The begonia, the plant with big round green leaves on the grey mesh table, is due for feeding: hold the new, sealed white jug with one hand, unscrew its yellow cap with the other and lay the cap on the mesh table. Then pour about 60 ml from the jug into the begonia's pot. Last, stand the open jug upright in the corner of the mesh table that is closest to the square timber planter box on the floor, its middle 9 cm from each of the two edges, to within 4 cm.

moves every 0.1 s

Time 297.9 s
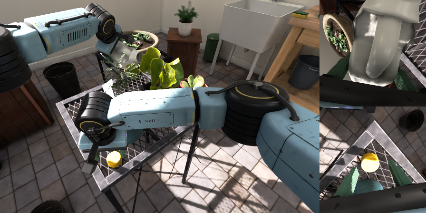C543 R458612313489599510401490486066e539549302 L450579419496578563458556428082e422532316

R521456483506500507500e535483509
R527462477508500510500e544488507
R531467473510500512500e545492503
R530469473510501512500
R525475477509501510500
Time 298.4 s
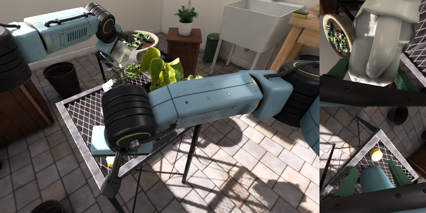C543 R472589301471592525405474483066e561542305 L450579419496578563458556428082e422532316

R519482483506500508500
R511490491503500504500
R504497497501500501500
hold
hold
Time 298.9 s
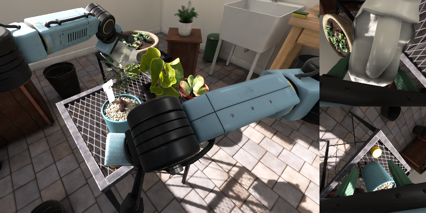C543 R478585296464588531407469482066e568541305 L450579419496578563458556428082e422532316

L507495495502500502500
R500500499 L513492490503500504500
L518490487503500505500
L517489487504500505500
L516490488504500505500
